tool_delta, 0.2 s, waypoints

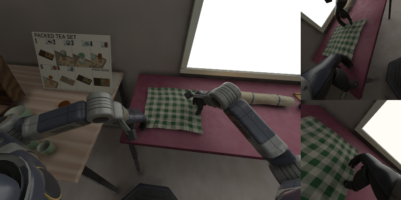R 233 489 387, 0 100 0, 12 0 99, 48, tips 15 15 124, 24 78 125, 6 78 125, -10 40 66, -21 39 60. L -62 480 252, -10 99 -9, -72 -13 -68, 48, tips 15 -16 124, 23 -79 125, 6 -78 125, -10 -40 66, -22 -39 60. Base. Camera 1284, 0 74 67, 100 0 0

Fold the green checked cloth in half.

R500500503500500500502t500499500i500499501m500501500r500500499l500500500 L494510486500500498499t500500500i500500500m500501499r500500500l500500500 B500500500
